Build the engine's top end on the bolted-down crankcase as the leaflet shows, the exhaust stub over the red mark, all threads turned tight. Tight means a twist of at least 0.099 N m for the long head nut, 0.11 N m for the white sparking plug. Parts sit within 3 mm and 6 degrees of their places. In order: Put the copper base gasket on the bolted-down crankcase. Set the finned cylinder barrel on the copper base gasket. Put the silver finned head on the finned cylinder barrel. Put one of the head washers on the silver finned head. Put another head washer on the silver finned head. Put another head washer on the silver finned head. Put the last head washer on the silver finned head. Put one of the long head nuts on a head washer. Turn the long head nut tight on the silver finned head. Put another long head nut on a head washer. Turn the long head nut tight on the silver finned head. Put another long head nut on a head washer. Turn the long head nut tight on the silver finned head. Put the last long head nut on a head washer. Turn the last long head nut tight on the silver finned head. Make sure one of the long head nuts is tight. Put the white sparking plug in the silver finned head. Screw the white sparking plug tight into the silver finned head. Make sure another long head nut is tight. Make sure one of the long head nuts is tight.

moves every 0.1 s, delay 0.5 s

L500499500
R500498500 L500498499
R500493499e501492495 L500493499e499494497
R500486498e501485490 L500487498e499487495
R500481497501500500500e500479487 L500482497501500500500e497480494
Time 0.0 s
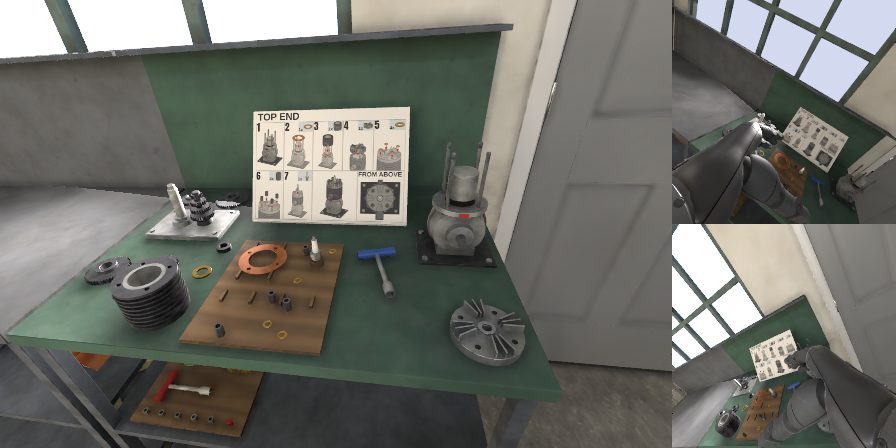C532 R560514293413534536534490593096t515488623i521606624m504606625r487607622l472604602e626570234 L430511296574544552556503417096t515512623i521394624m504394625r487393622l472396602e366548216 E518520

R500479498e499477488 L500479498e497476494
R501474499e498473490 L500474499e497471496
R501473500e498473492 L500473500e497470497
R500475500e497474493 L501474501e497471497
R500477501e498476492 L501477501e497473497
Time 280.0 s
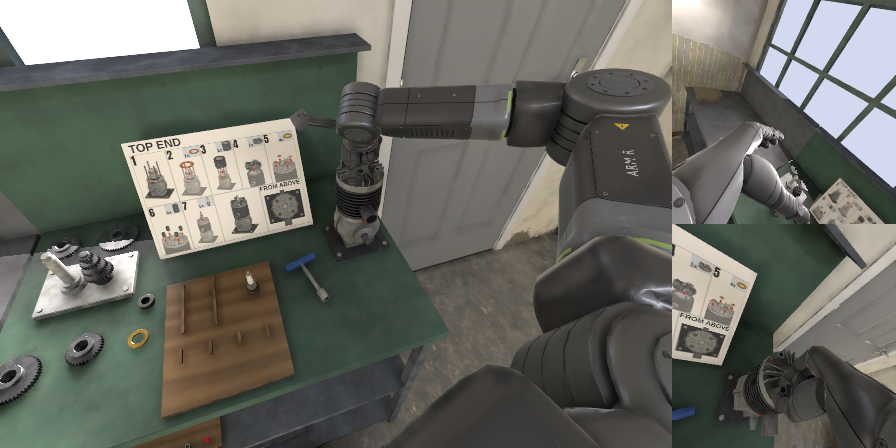C545 R510605393501600500512500599000t516536623i516559624m506544572r490541564l479539558e579545339 L387510242507544590600503491096t515512623i521394624m504394625r487393622l472396602e408539135 E466545

R500500501500508500500t504537480i508464479m500500497l500500498
R499500500500514500500t504538479m500500497r500501497l500501498
R499500501500518500500
R500500501499519500500t505537479m500501498l500501499
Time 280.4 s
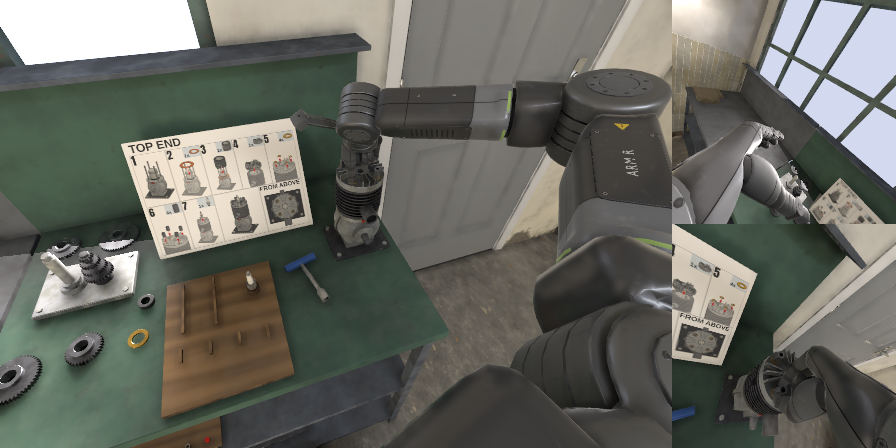C545 R510605393501600500512500599000t516536623i516558624m506544568r490540561l479540555e579545339 L387510242507544590600503491096t515512623i521394624m504394625r487393622l472396602e408539135 E466545

R500500501499519500500r499501499l500501499e483496506
R500500500500519499500
R501500500500519499500
R501500500500519500500t510537480m500500499r500501499
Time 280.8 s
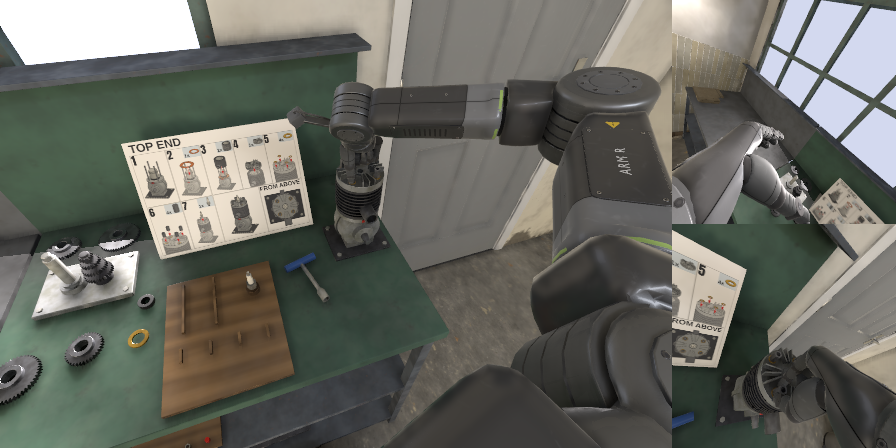C545 R509605393500600500525500597000t515537623i516558624m506544565r490541557l479540552e577545340 L387510242507544590600503491096t515512623i521394624m504394625r487393622l472396602e408539135 E466545

R501500500500519500500
R501500499499518500500
R501500499499511500500t514537479i507466479r500501500
hold
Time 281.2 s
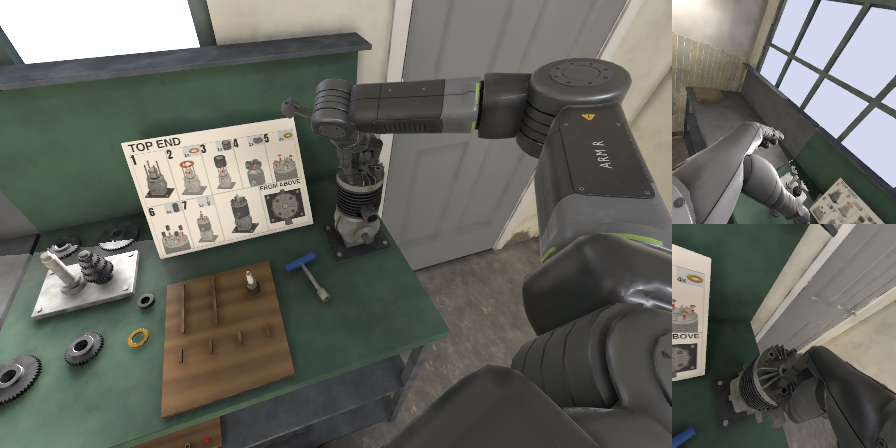C545 R509605393501600500551500586000t511537623i516558624m507545563r490542556l478541551e570544342 L387509242507544590600503491096t515512623i521394624m504394625r487393622l472396602e408539135 E466545

hold
Rt516537479
hold
hold
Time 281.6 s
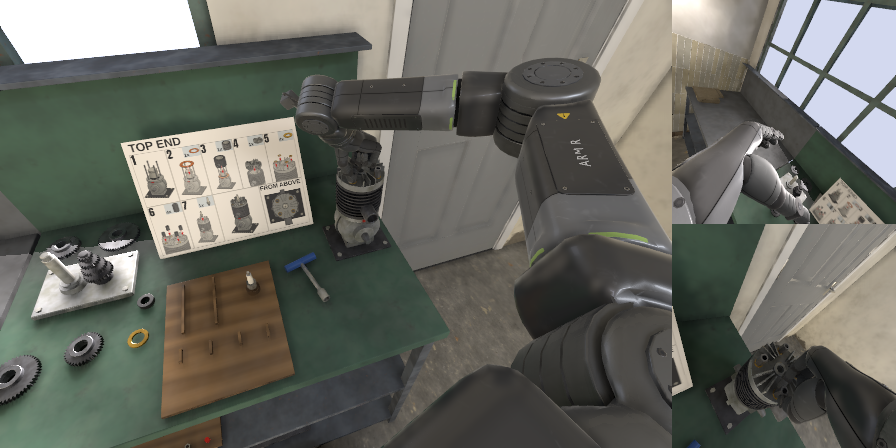C545 R509605393500600500571500570000t508537623i517556624m507545562r490543556l478541551e564544344 L387509242507544590600503491096t515512623i521394624m504394625r487393622l472396602e408539134 E466545

Rt517538479i507467480
hold
hold
R501499500500500500500t518538478
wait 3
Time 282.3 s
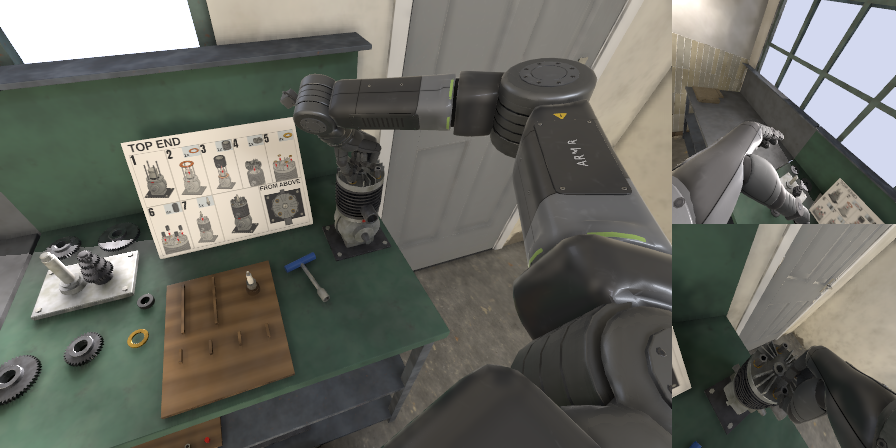C545 R509605393500600500572500570000t509537623i517556624m507545562r490543556l478541551e563545344 L387509242507544590600503491096t515512623i521394624m504394625r487393622l472396602e408539134 E466545

Rt519539477
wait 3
Rt519538478i506469482
Rt510519493i502484493
Rt499500500i499500500
Rt500499500i500501500
Rt501499500i501502500
Rt502499500
R500500500t501499500i500501500
hold
Ri499501500
